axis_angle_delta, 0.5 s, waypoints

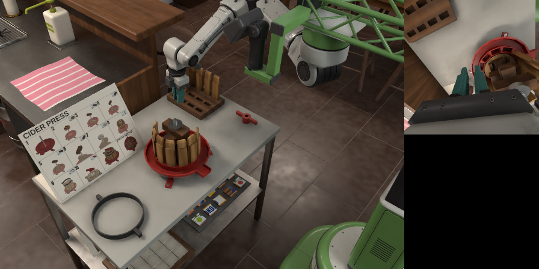R 809 165 217, 0 0 -100, -98 21 0, 17. Base. Camera -80 1005 1172, 49 -54 -69, -74 -67 0

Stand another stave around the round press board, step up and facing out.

position: 2.0 -15.1 -1.8; rotation: 0.00 0.00 -1.00 41.8; gripper: 2.0
base: 0.0 0.0 0.0
